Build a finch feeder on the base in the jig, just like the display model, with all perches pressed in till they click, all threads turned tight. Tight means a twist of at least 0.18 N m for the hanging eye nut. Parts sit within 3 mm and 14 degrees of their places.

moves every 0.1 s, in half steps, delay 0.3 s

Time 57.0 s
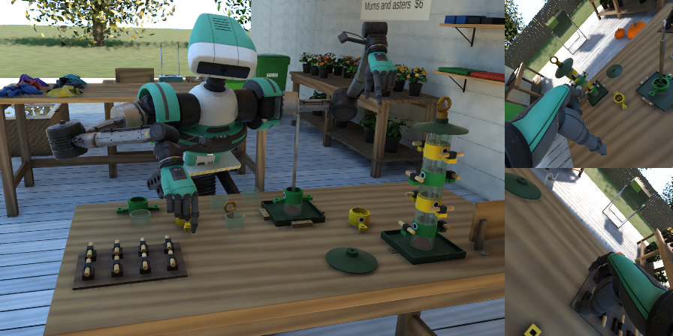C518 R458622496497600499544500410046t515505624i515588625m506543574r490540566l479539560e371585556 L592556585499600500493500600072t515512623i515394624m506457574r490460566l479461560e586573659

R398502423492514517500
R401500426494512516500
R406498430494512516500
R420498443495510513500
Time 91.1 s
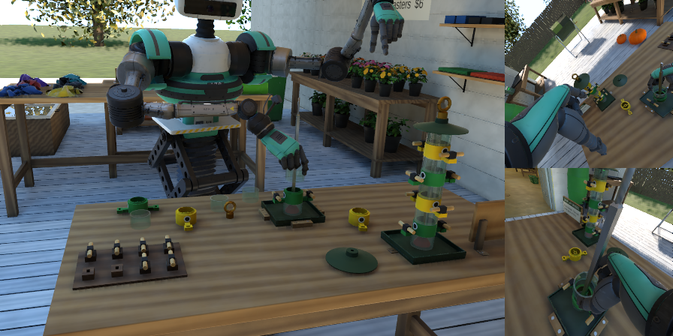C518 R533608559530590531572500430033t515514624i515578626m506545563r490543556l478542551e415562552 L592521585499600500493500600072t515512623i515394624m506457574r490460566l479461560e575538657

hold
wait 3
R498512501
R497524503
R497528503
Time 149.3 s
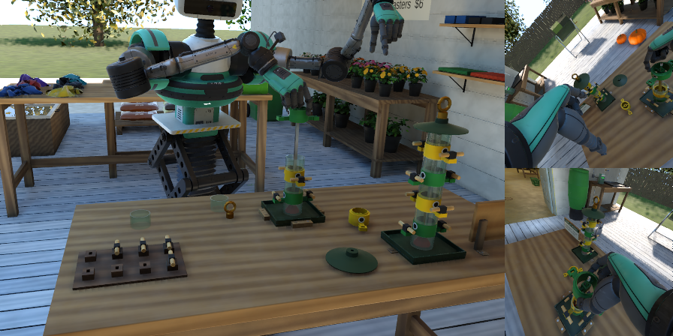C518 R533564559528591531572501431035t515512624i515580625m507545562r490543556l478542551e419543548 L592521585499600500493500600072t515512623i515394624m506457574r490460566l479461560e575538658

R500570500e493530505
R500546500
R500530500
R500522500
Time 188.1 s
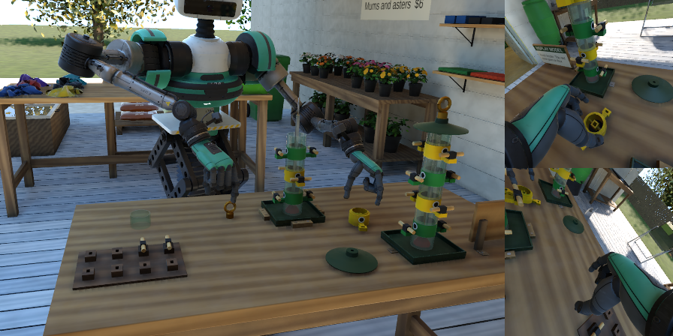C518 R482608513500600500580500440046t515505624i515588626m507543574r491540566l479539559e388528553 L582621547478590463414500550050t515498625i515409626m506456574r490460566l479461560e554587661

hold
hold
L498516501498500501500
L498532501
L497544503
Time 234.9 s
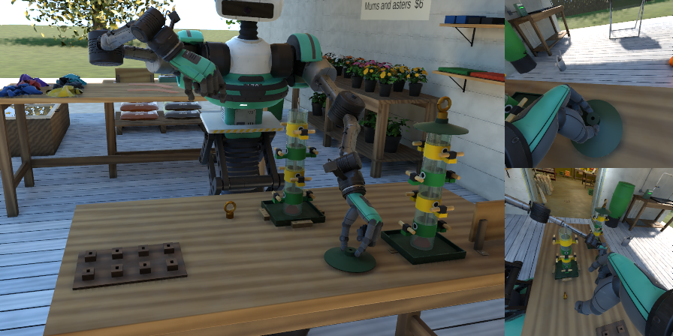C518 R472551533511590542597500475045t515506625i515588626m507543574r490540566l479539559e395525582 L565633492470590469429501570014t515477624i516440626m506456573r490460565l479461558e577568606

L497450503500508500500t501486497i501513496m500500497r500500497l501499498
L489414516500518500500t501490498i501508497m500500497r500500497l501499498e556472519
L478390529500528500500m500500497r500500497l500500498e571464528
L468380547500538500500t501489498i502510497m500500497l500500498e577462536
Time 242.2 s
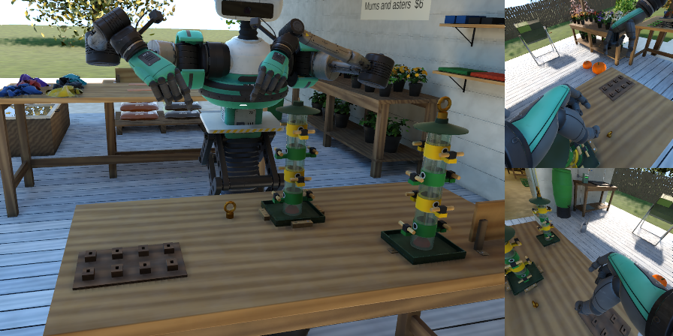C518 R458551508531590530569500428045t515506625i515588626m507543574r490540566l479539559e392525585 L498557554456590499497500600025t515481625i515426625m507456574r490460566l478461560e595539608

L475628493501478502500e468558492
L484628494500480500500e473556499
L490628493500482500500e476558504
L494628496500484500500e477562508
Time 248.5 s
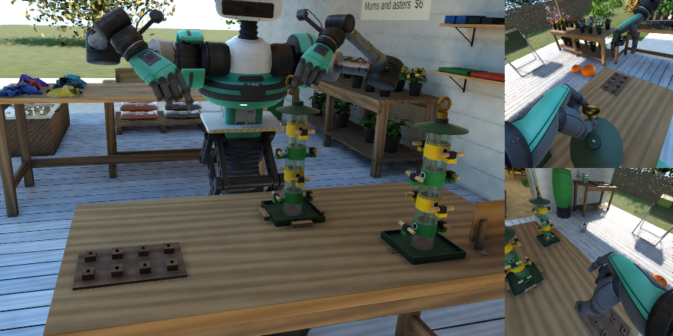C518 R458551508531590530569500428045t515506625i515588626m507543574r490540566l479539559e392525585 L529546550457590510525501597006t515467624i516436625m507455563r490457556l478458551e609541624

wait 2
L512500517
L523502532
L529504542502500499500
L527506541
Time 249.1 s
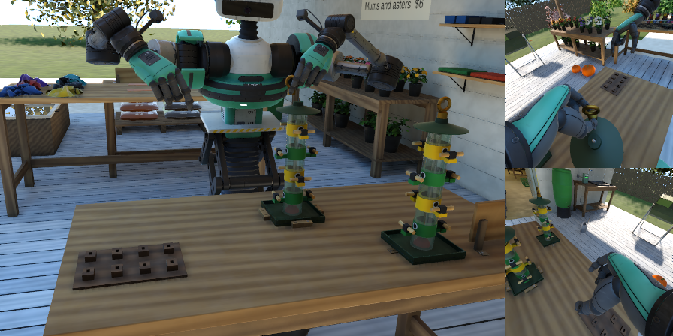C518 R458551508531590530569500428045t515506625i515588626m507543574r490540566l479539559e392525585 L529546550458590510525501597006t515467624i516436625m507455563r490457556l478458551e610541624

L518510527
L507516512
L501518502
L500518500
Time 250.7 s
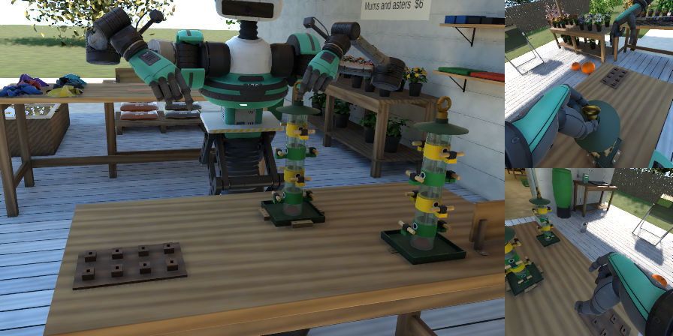C518 R458551508531590530569500428045t515506625i515588626m507543574r490540566l479539559e392525585 L535551559458590511525500597010t516469624i515435625m507455563r490457556l478458551e615542634

Lm500502507r500502506l501502505
Lm499501507r500501504
L500498500499500498500m499500506r500503504
L498494501498500490500r500502504l500500502
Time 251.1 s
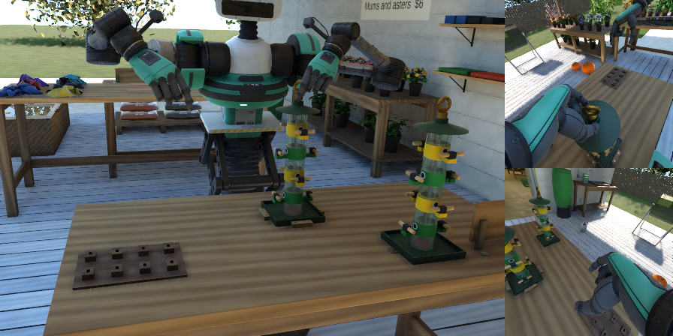C518 R458551508531590530569500428045t515506625i515588626m507543574r490540566l479539559e392525585 L535551559458590511525500597019t515476624i515429625m507456568r490458559l479460554e615542634

L496488500495500478500
L492484501491500469500m500500501l500500502
L490482502491500465500r500499501
L490482502491500465500r500499501l500500502
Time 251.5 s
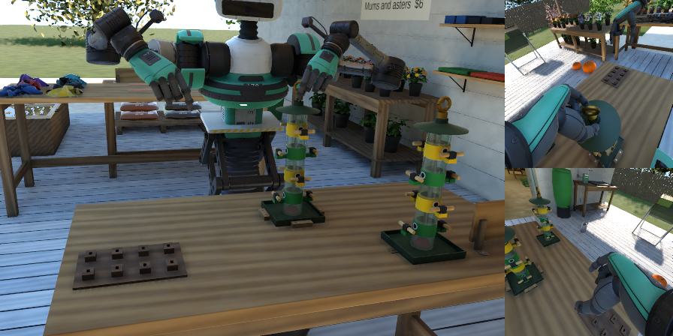C518 R458551508531590530569500428045t515506625i515588626m507543574r490540566l479539559e392525585 L535550558464593509525500597019t515477624i516429625m506457573r490461564l478461557e614540632

L491482500491500465500r500499501
L493484499491500469500
L494488501493500475500l501500500
hold
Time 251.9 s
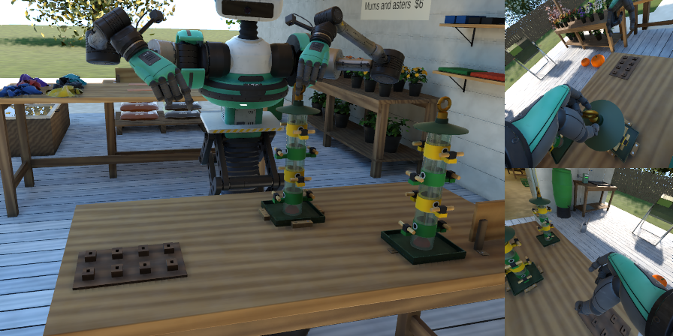C518 R458551508531590530569500428045t515506625i515588626m507543574r490540566l479539559e392525585 L534547558488599503525500597019t515477624i516429625m506457574r490460565l478461559e610534624

L498498501498500495500
hold
L501498502500500500500t500495500i500504500
hold
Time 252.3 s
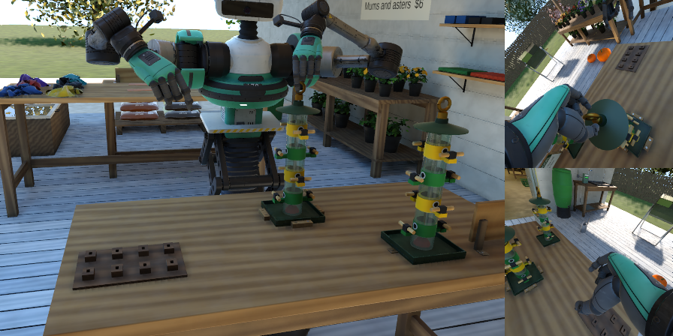C518 R458551508531590530569500428045t515506625i515588626m507543574r490540566l479539559e392525585 L534545558500600500525500597019t515477624i516429625m506457574r490460566l479461559e608531621

Li499504500
L500500500t500498499i500502499
Lt500493498i500507498m500500498r500500498l500500499
Lt500499500i500501500m500500501r500500501l500500501
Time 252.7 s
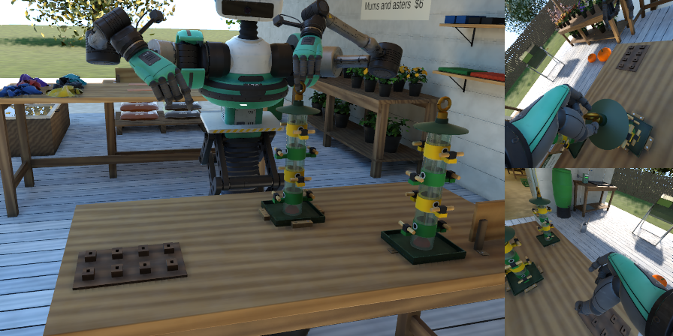C518 R458551508531590530569500428045t515506625i515588626m507543574r490540566l479539559e392525585 L534545558500600500525500597013t515472624i515432625m506457574r490460566l479461559e608531621

Lt500497500i500503500m500499500r500500499l500500499
Lt500494499i501506499m500500498r500500497l500500497
Lt500503501i500499501m500500501r500500501l500500501
Li499497501r500500502l500500502
Ll500500502
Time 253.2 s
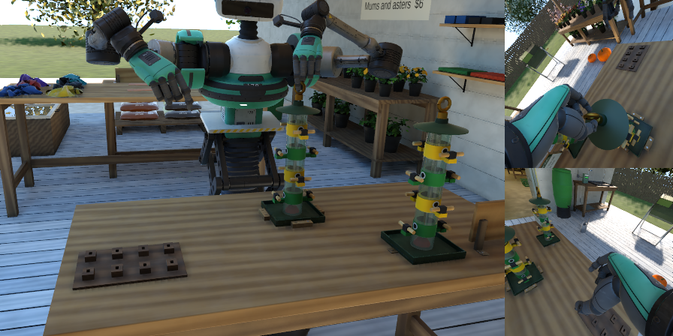C518 R458551508531590530569500428045t515506625i515588626m507543574r490540566l479539559e392525585 L534545558500600500525500597008t515469624i516436625m506457573r490460565l479461559e608531621

hold
hold
L500498500500546500500
L500496500502592499500
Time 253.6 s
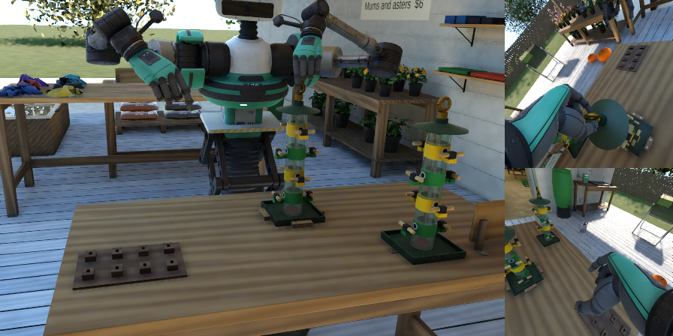C518 R458551508531590530569500428045t515506625i515588626m507543574r490540566l479539559e392525585 L534545558500600500525500597011t515472625i515434625m506457574r490460566l478461560e608531621

L502496499500616500500
L500498500501618502500e484526479
L500500500501618502500
L500498500498618501500
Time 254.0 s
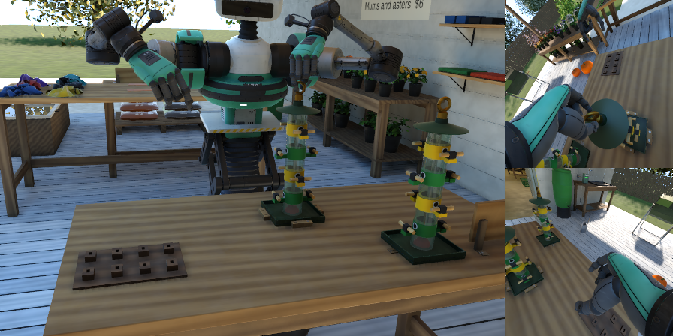C518 R458551508531590530569500428045t515506625i515588626m507543574r490540566l479539559e392525585 L534545558501600501569499572012t515472625i515434625m506457574r490460566l478461560e608535622

L500498500498618501500
L500500500500618500500e430488437
L498500501500620500500e432454445
L498498501499604498500e444426463
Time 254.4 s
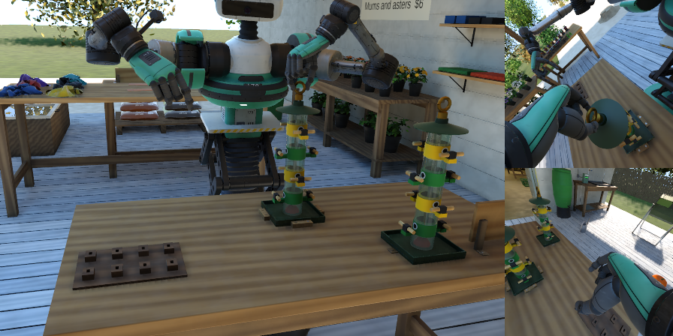C518 R458551508531590530569500428045t515506625i515588626m507543574r490540566l479539559e392525585 L534545559500600500600500507012t515472625i515434625m506457574r490460566l478461560e603538615

L500488500499522498500t498500499e502430510
L501478502499432498500t498499499e558454551
L503474503500384500500e581488569
L503470503498372501500
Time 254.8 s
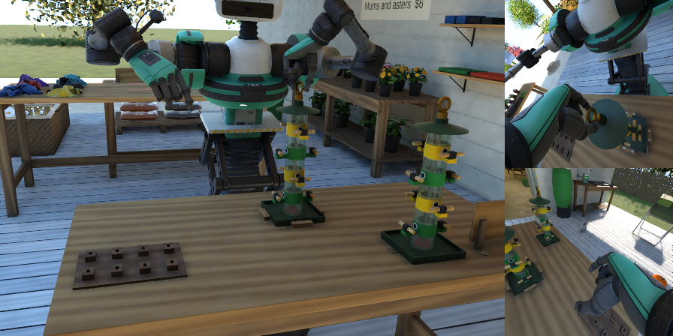C518 R458551508531590530569500428045t515506625i515588626m507543574r490540566l479539559e392525585 L533544558500600500581500442013t516474625i515434625m506457574r490460566l478461560e591527606

L500476500498372501500
L497480499498372501500t501500500
L497490499498372501500e535458563
L498496501498372501500
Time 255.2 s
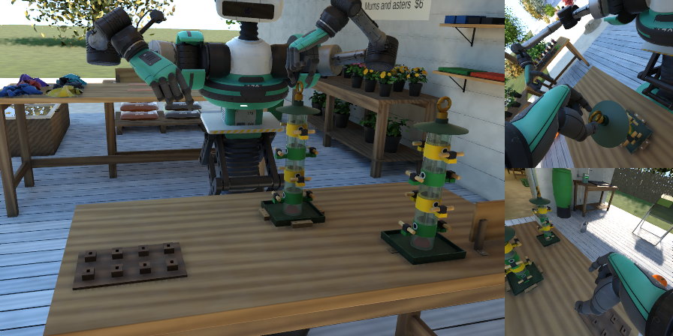C518 R458551508531590530569500428045t515506625i515588626m507543574r490540566l479539559e392525585 L534539558501600500598499522012t514472624i515434625m506457574r490460566l478461560e605523620

L500498500496374502500
L500500500496374502500
L499498498497374499500e458436479
L499498498499374498500e436422469
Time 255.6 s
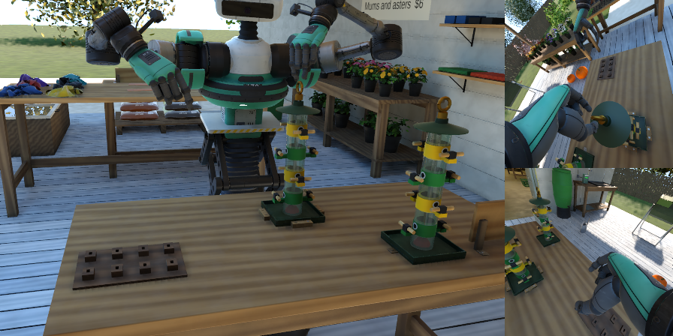C518 R458551508531590530569500428045t515506625i515588626m507543574r490540566l479539559e392525585 L534538558501600501543498590012t515472624i515434625m506457574r490460566l478461560e609514629

L500498500499374498500
L498500501499372498500e404424461
L498508501501374497500e384406479
L500516500500382496500e373402499
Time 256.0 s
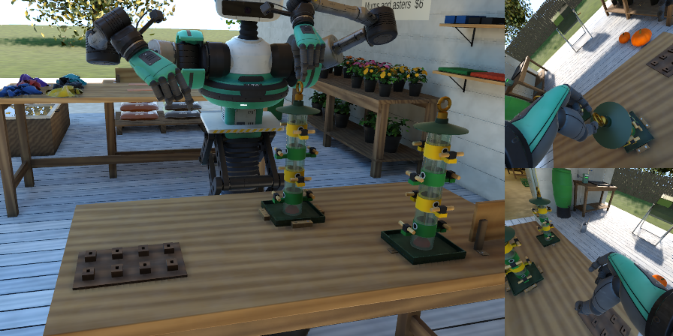C518 R458551508531590530569500428045t515506625i515588626m507543574r490540566l479539559e392525585 L534538558499600501457499590012t515472624i515434625m506457574r490460566l478461560e598501623

L501526502498422496500e413442501
L501532502499476498500e471486500
L503528501500544500500e534508513
L504516500501596502500e583526529
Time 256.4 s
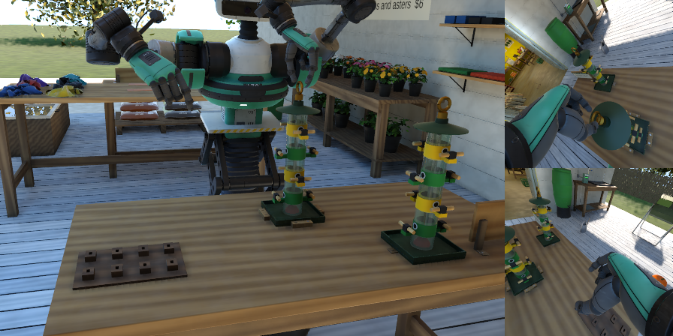C518 R458551508531590530569500428045t515506625i515588626m507543574r490540566l479539559e392525585 L534541558500600500406500535012t515472624i515434625m506457574r490460566l478461560e576484621

L501502502501622502500
L499500503500628500500
L499500503498628501500t498500500e601566550
L500498500498626501500t497500500
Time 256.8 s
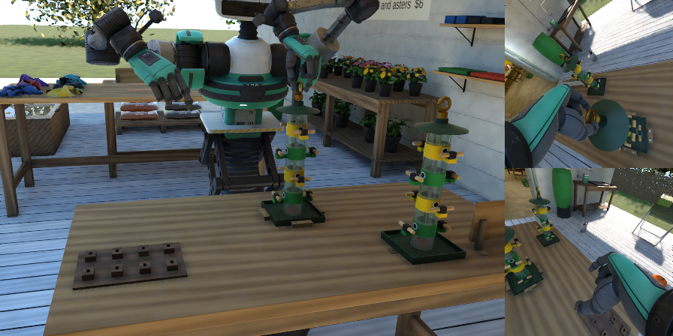C518 R458551508531590530569500428045t515506625i515588626m507543574r490540566l479539559e392525585 L534545558500600501437499577012t517473624i515434625m506457574r490460566l478461560e589489626

L500498500499622503500
L500498500499618503500t497499501
L500498500499618503500e534586487
L500496500498620501500t497499500e514588463
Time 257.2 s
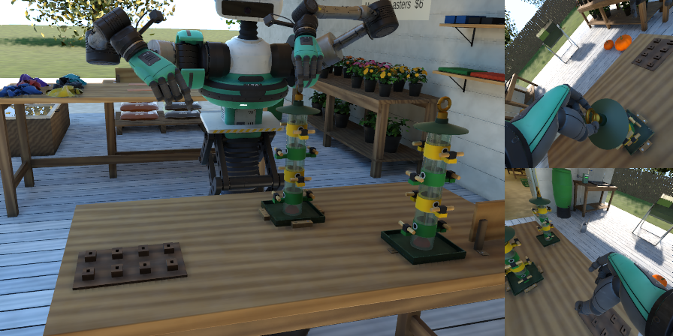C518 R458551508531590530569500428045t515506625i515588626m507543574r490540566l479539559e392525585 L534545558501600501519499598013t516473624i515434625m506457574r490460566l478461560e606503633

L504498498501622502500
L502500499501626502500
L500498500501628502500e451528423
L500498500501628502500
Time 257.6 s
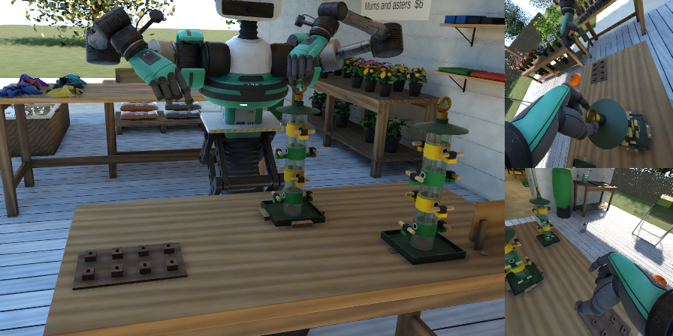C518 R458551508531590530569500428045t515506625i515588626m507543574r490540566l479539559e392525585 L534545559501600500586499551013t515473625i515433626m506457574r490460566l478461560e610519628

L500498500501628502500i500502499e420502417
L498498501501626502500e413494427
L498492501501558502500t499498499
L498482501502462499500
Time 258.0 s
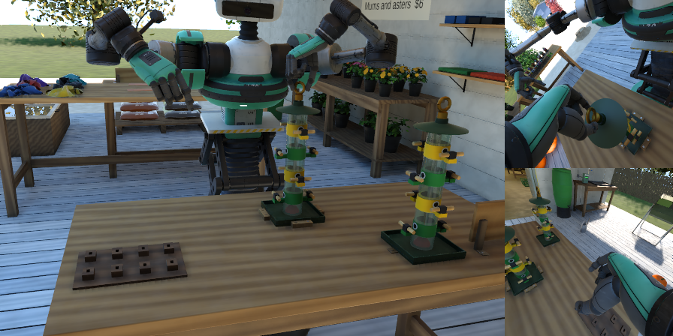C518 R458551508531590530569500428045t515506625i515588626m507543574r490540566l479539559e392525585 L534545558501600500594499466013t514473625i515433625m506457574r490460566l478461560e598523612

L503472501500396500500t500497499i500500501
L503470503500376500500i500499501
L502474504500374500500t501501500e564474581
L498480501500374500500e550462578
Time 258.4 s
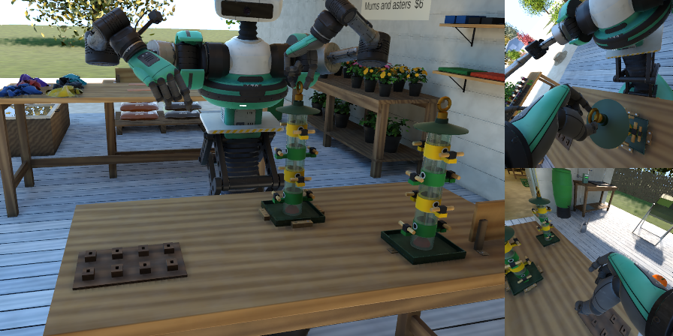C518 R458551508531590530569500428045t515506625i515588626m507543574r490540566l479539559e392525585 L534542558501600500596499472011t513471624i515435625m506457574r490460566l478461560e598521613

L497488499498374501500e536458572
L498494501498378501500e518454555
L498498501498380501500
L500498500498380501500
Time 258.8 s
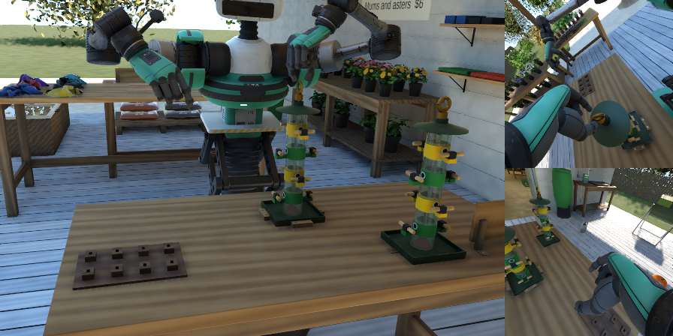C518 R458551508531590530569500428045t515506625i515588626m507543574r490540566l479539559e392525585 L534538558501600501582498557012t514472624i515434626m506457574r490460566l478461560e609515628

L499500498498378501500e461432495
L499500498499376498500
L500500500499374498500e420426463
L502500499501372497500e402426460
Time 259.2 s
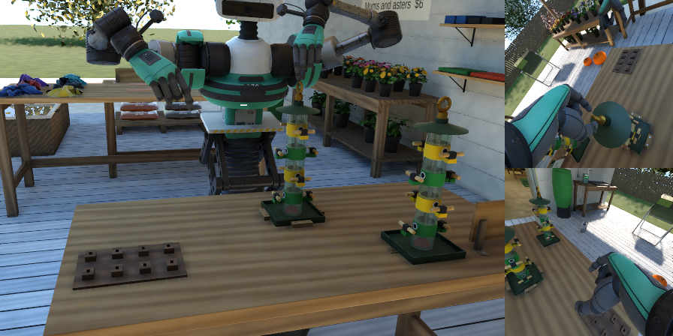C518 R458551508531590530569500428045t515506625i515588626m507543574r490540566l479539559e392525585 L534538558499600501511499599012t514472624i515434626m506457574r490460566l478461560e606503632

L502504499501372497500
L501510502501372497500e386448459
L499512503501400497500e405460472
L501504502501448497500
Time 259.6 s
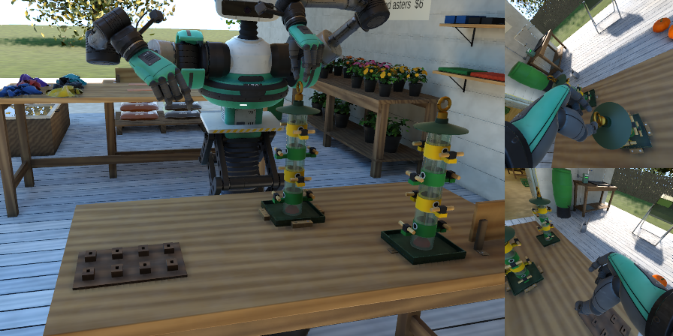C518 R458551508531590530569500428045t515506625i515588626m507543574r490540566l479539559e392525585 L534538558499600500430499571012t514472624i515434626m506457574r490460566l478461560e588489624

hold
hold
L501500502500500500500
hold
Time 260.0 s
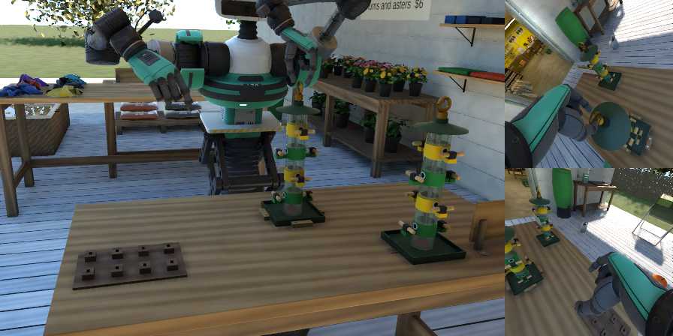C518 R458551508531590530569500428045t515506625i515588626m507543574r490540566l479539559e392525585 L534539558500600500406500533012t514472624i515434626m506457574r490460566l478461560e576484621

hold
L497518499
L497532499500510500500
L499530498500550500500
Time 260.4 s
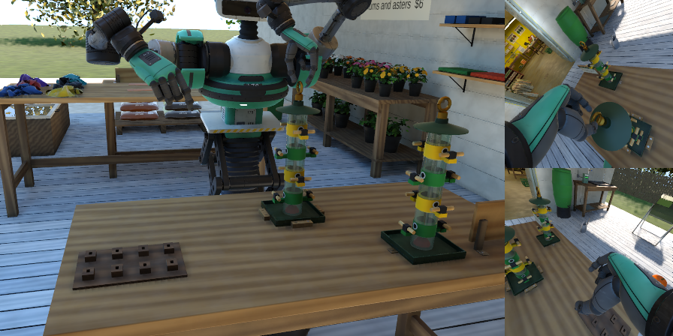C518 R458551508531590530569500428045t515506625i515588626m507543574r490540566l479539559e392525585 L534539558500600500406500533012t514472624i515434626m506457574r490460566l478461560e576484621

L500514500501596502500e577518536
L501504502501620502500e600528552
L502500504500626500500
L499498503498628501500e601564550
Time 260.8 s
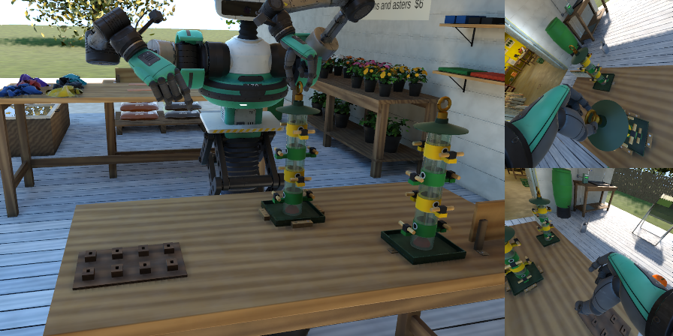C518 R458551508531590530569500428045t515506625i515588626m507543574r490540566l479539559e392525585 L533545558500600501422499562012t514472624i515434626m506457574r490460566l478461560e583487623

L498498501498626501500
L500498500499622503500
L500498500501618502500
L500498500499618503500i500502499e535584489
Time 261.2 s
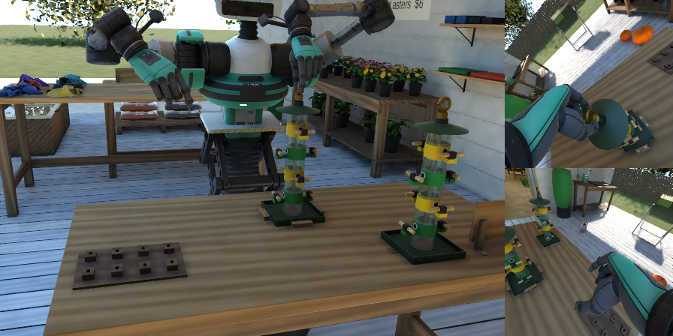C518 R458551508531590530569500428045t515506625i515588626m507543574r490540566l479539559e392525585 L533545558501600501499499600013t516473624i515433626m506457574r490460566l478461560e603499632

L502498499499620503500t498499501e515586465
L504498498501622502500
L502498499501624502500
L499498498501626502500
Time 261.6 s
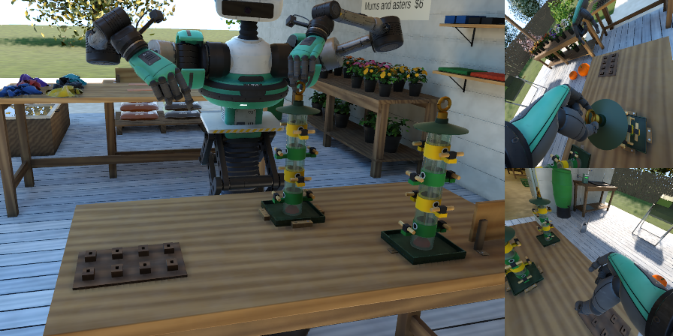C518 R458551508531590530569500428045t515506625i515588626m507543574r490540566l479539559e392525585 L533545558501600500574499568013t516473624i515434625m506457574r490460566l478461560e610515631

L499498498501628502500t498499499e432516416
L498498501503628501500e418496418
L498498501503626501500
L498492501503558501500t498498499
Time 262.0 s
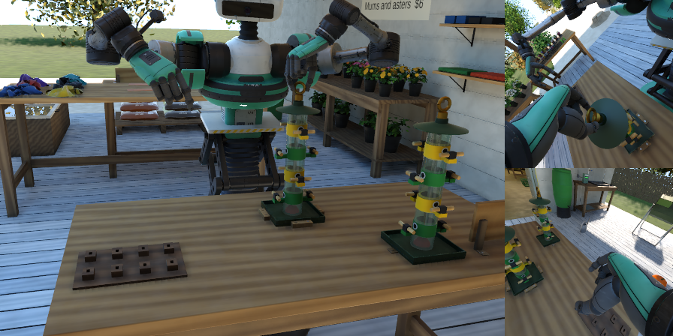C518 R458551508531590530569500428045t515506625i515588626m507543574r490540566l479539559e392525585 L534545558501600499599499486012t516473625i515434625m506457575r490460566l478461560e602523616

L498480501502462499500i500500501
L502472504500396500500
L502470505500376500500e576480578
L500474504500372500500t501500500e568472584
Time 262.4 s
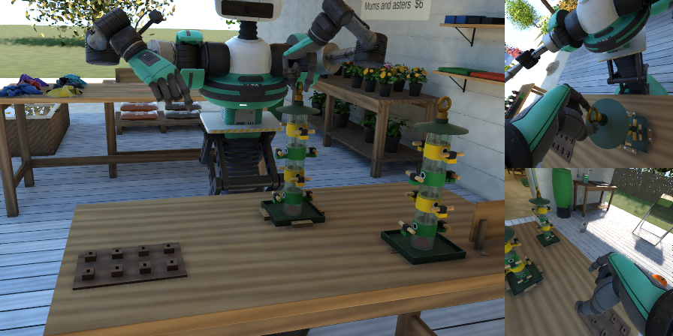C518 R458551507531590530569500428045t515506625i515588626m507543574r490540566l479539559e392525585 L533543558501600500587499451012t514473624i515435625m506457574r490460566l478461560e594522609

L497480499500372500500i500500499e550462578
L497488499499376503500e535460570
L497494499499378503500e518454555
L500498500498380501500t501501500
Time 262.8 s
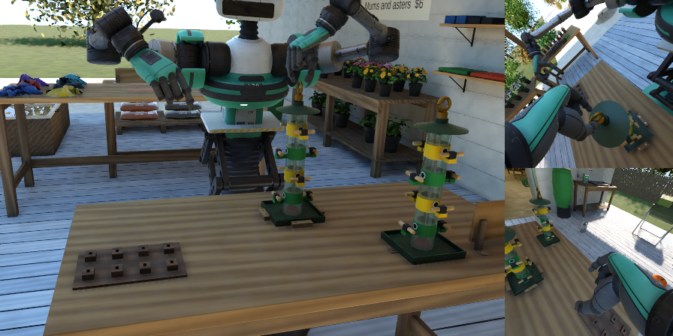C518 R458551508531590530569500428045t515506625i515588626m507543574r490540566l479539559e392525585 L534538558502600501593498537011t514472624i515434626m506457574r490460566l478461560e607517625

L500500500499380498500
L500498500499378498500e458430494
L500498500499376498500
L502500499499374498500e420424468
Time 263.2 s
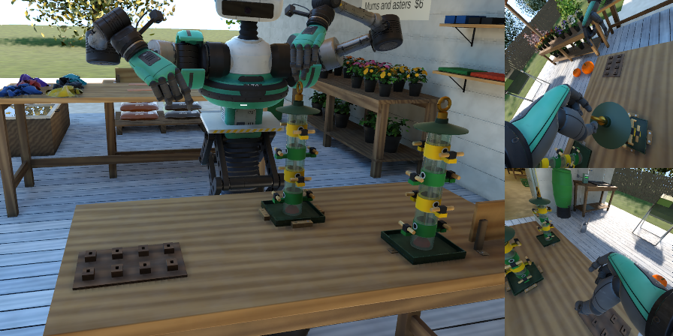C518 R458551508531590530569500428045t515506625i515588626m507543574r490540566l479539559e392525585 L534538558500600501533499594012t515472624i515434625m506457575r490460566l478461560e608506632

L502500499499372498500e401422463
L502502499501372497500
L500510500501372497500e386452454
L500524500501400497500e403464469
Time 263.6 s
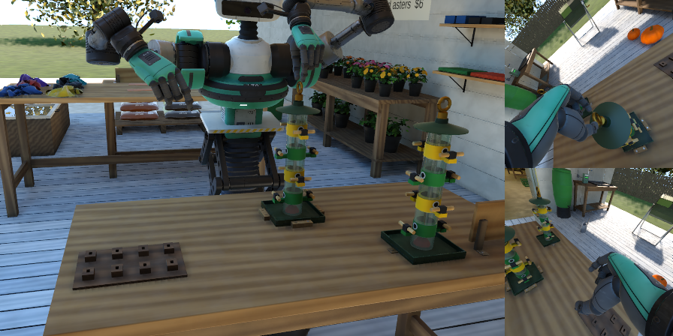C518 R458551508531590530569500428045t515506625i515588626m507543574r490540566l479539559e392525585 L534538558499600500448499586012t515473624i515434625m506457575r490460566l478461560e593491627

R500500500 L501532502500446496500e444482483
L502532504501510497500e502502499
L503522501502572499500e555516521
L503508501501610502500e595534537
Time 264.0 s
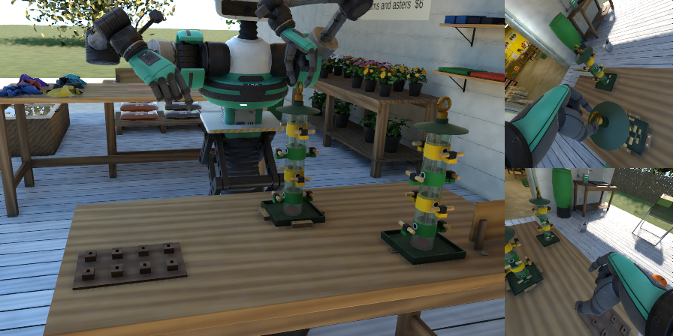C518 R458551508531590530569500428045t515506625i515588626m507543574r490540566l479539559e392525585 L534542558500600499406500534012t515473624i515434625m506457575r490460566l478461560e576484621

L501502502501624502500e610548545
L499498503500628500500t500498500i500501500
L498498501500628500500t499490498i501509498m500500498r500500498l501500498
L498498501498624501500t500482495i502518495m500500497r500500497e581574539
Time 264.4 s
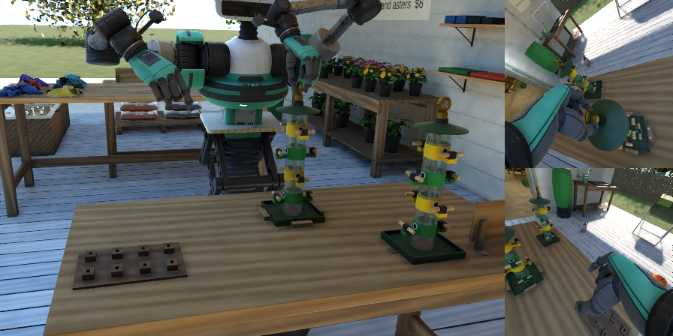C518 R458551508531590530569500428045t515506625i515588626m507543574r490540566l479539559e392525585 L534545558500600501446499584013t516473624i515434625m506457575r490460566l478461560e591490627

L500498500499620503500t501481494i503519494m500500497r500500497l501500497
L499496503499618503500t500494498i502507497m500500497r500500497
L498496501499618503500t499501501i500499501m500500497r500500497l501500497e527590477
L499496498499620503500t498505502i499496502m500500497r500500497
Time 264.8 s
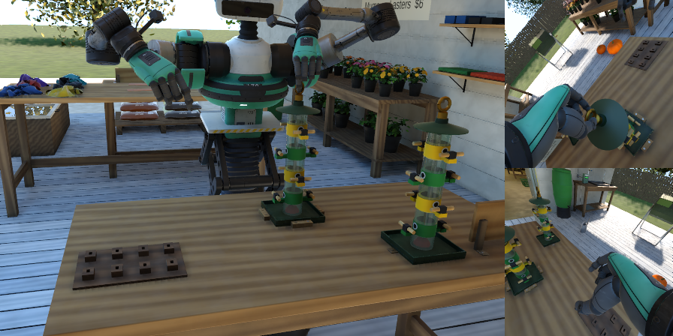C518 R458551508531590530569500428045t515506625i515588626m507543574r490540566l479539559e392525585 L533545558501600501530499596000t517459621i517446622m506457572r490460564l479461557e607504634

L502498499501624502500t499505502i499496502m500500497r500500497l500500498
L500498500498626501500t498503501i499497501m500500497r500499498l500499499
L498498501498628501500t498506501i499495501m500499499l499499500
L498500501500628500500i499495501m500500501r499499501e425512415
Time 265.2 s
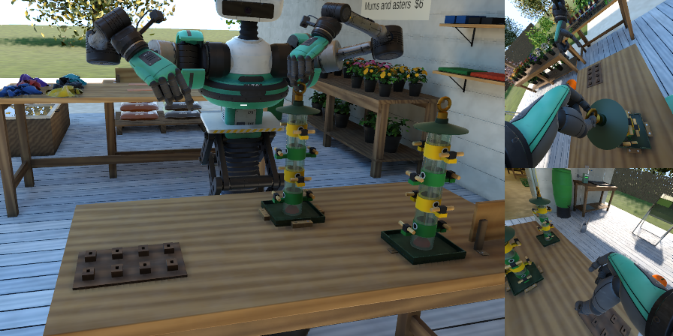C518 R458551508531590530569500428045t515506625i515588626m507543574r490540566l479539559e392525585 L534545558500600500591499541000t517463623i516443624m506457568r490460560l479461554e609519626

L500500500502628499500t498505501m500500502r499500502l500500502e412492421
L500496500501598497500i500497500m500500503r500500503
L498488501501508497500t498502500l501501502
L500478500500422496500m500500502r500500502
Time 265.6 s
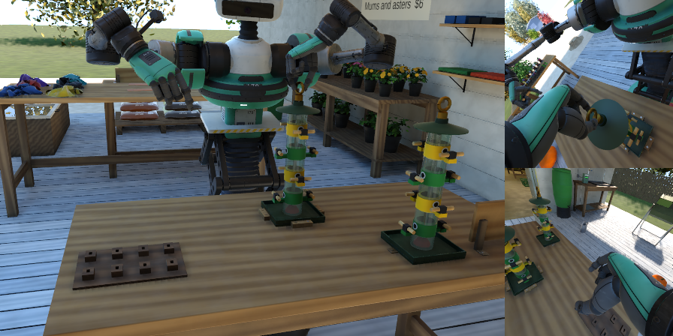C518 R458551508531590530569500428045t515506625i515588626m507543574r490540566l479539559e392525585 L534545559499600500589501454006t517468624i515438625m506456568r490459560l478460555e596523610

L503470503499380498500t498502500i499498501m500500502r500500502l500500502
L503470503499374498500m500500502r500500502l500500502e572474580
L501478502500374500500m500500502r500500502e557466580
L497486499500374500500m500500502r500500502l500500501e542458575
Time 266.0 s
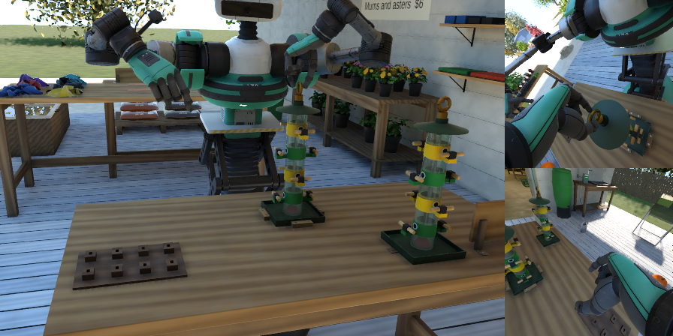C518 R458551508531590530569500428045t515506625i515588626m507543574r490540566l479539559e392525585 L533541558500600500598500483010t515470624i515435625m507456571r490459563l479461557e600521615

L497492499498376501500l500500501
L500496500497378499500m500500502
L500500500499380498500
L500500500499380498500e469432505
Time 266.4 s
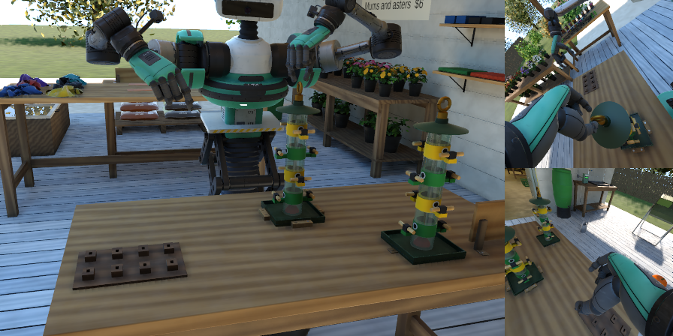C518 R458551508531590530569500428045t515506625i515588626m507543574r490540566l479539559e392525585 L533538558500600501576500565012t515472624i515434626m507456573r490459565l478461559e609514629

L499500498499378498500
L502498499499374498500
L502500499498372496500e409424462
L502500499500372496500e393424462
